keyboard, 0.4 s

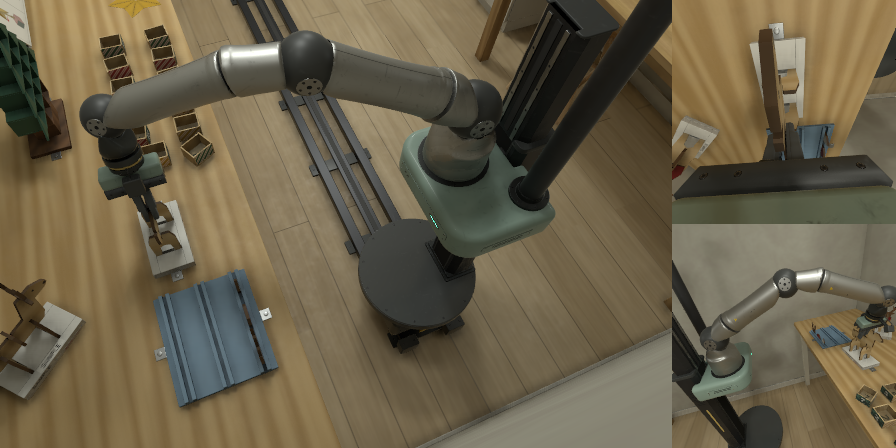R -351 865 497, 13 94 -32, 92 0 38, 5. Base. Camera 1816, 3 87 48, 100 -3 0

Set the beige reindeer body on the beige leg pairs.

> f22 x5
